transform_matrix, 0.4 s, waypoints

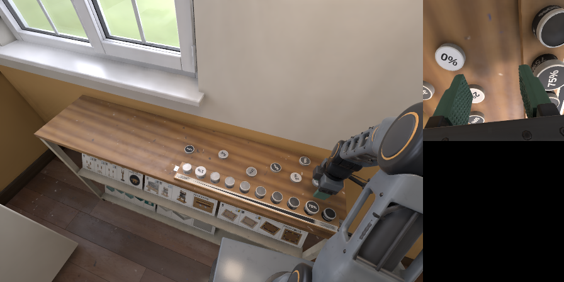R 428 -99 70, 0 0 -100, -99 10 0, 58. Base. Camera 14 186 718, 62 16 -77, 25 -97 0
matrix: -0.101 -0.995 0.001 0.428 -0.995 0.101 -0.001 -0.099 0.001 -0.001 -1.000 0.070; gripper: 0.058
base: 0.000 0.000 0.000

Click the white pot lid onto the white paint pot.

matrix: -0.092 -0.996 0.000 0.490 -0.996 0.092 -0.001 -0.120 0.001 0.000 -1.000 0.046
